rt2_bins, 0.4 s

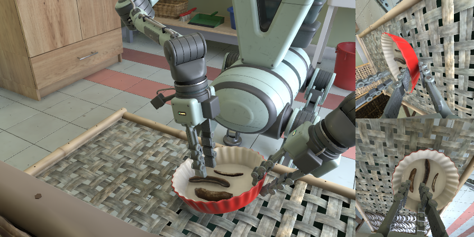R 591 46 479, 0 23 -97, -100 10 2, 26. L 556 164 454, -1 -53 -85, 0 85 -53, 21. Camera 1060 247 896, -74 -43 -52, -51 86 2

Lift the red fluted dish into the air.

0 128 128 128 128 128 128 198 140 130 116 131 128 128 254
